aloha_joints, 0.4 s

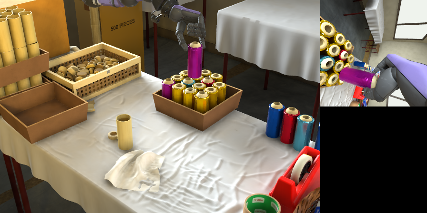R joints 8 24 85 -29 -49 -51, 682 -7 254, 64 -39 -66, 52 85 0, 22, tips 15 14 122, 16 69 123, 7 33 76, -8 29 69, -17 31 61. Torso joints 361. Base. Camera 1470 -937 739, -62 60 -50, 70 71 -2
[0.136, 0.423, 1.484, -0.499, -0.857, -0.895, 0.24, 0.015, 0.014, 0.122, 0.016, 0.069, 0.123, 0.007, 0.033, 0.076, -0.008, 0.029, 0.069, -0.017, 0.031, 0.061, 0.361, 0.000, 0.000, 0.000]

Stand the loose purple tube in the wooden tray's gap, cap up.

[-0.155, 0.523, 1.299, 0.045, -0.806, -1.098, 0.08, 0.015, 0.018, 0.121, 0.016, 0.061, 0.122, 0.007, 0.033, 0.076, -0.009, 0.029, 0.068, -0.017, 0.031, 0.063, 0.361, 0.000, 0.000, 0.000]
